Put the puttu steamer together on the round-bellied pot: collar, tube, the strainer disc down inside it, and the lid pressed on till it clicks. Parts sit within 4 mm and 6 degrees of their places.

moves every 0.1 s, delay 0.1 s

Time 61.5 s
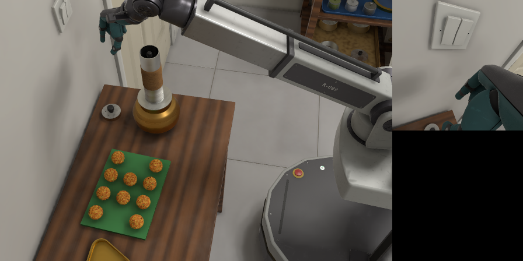C554 R435722481475595479438502579022t515519622i515577623m507536586r492531578l482532570e490685470

R483521504498481502500
R485522504498481501500
R488523506498481501500
R490524506498481502500
R492526507498481502500
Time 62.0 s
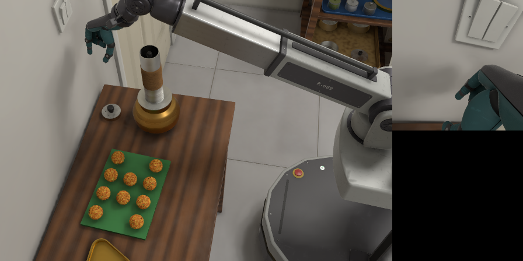C554 R426733482483593468415502553022t515519622i515576623m506537587r492531578l482532571e484695482

R494528507498481501500
R496532508498481501500
R498536508498481501500
R501542509498482501500
R502546510499483501500
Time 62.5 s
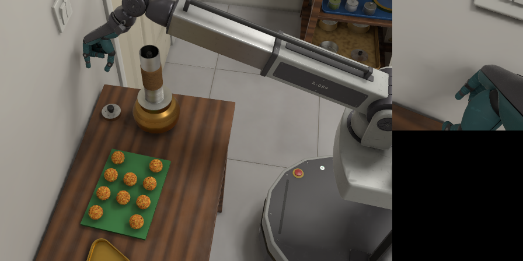C554 R424749485494592461402502520022t515519622i515576623m506537587r492531578l482532571e478709496

R503550509499486501500
R502553508499489501500
R502553505
R501550502499498500500
R501540501
